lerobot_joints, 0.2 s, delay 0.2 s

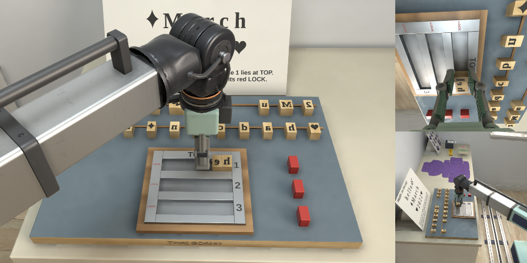R joints -48 90 136 136 0 -90 47, 539 546 69, 0 0 -100, -2 100 0, 27. Torso joints 606. Camera 551 103 584, -3 70 -72, 100 4 -1
{"j1.pos": -48.3, "j2.pos": 90.1, "j3.pos": 136.3, "j4.pos": 136.3, "j5.pos": -0.3, "j6.pos": -90.1, "j7.pos": 47.3, "grip.pos": 28, "t1.pos": 606.1}

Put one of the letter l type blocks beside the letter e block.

{"j1.pos": -48.1, "j2.pos": 89.5, "j3.pos": 137.1, "j4.pos": 137.1, "j5.pos": -0.3, "j6.pos": -89.4, "j7.pos": 47.2, "grip.pos": 19, "t1.pos": 606.1}
